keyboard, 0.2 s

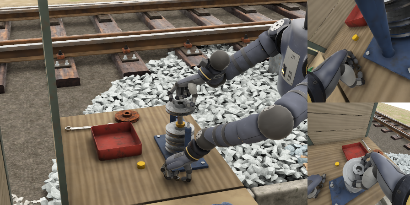R 96 729 1525, -22 90 -38, -86 0 51, 20, tips 17 24 107, 17 74 109, 6 45 63, -10 43 56, -22 41 51. L 76 933 1341, 0 100 0, 95 0 -31, 18, tips 17 -24 107, 17 -70 108, 6 -44 74, -10 -40 66, -21 -39 60. Base. Camera 929, 0 42 91, 100 1 0

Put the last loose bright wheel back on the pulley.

R> x14 L> x7 thumb 0 -3 0 index 1 3 0
